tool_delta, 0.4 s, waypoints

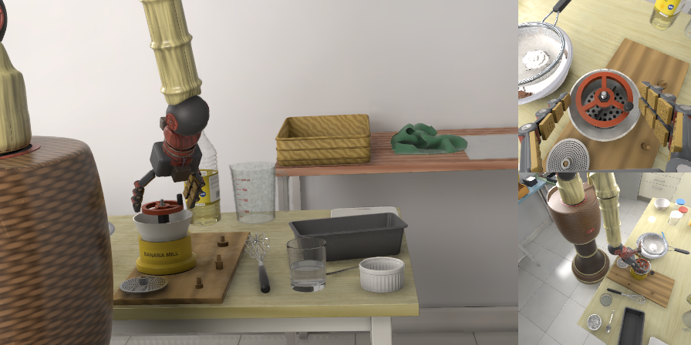R -231 435 1800, -29 75 59, 90 1 44, 106. Base. Camera 595, -1 21 98, 100 6 0

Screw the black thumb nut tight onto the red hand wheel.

R536500455500492500460 B500500500
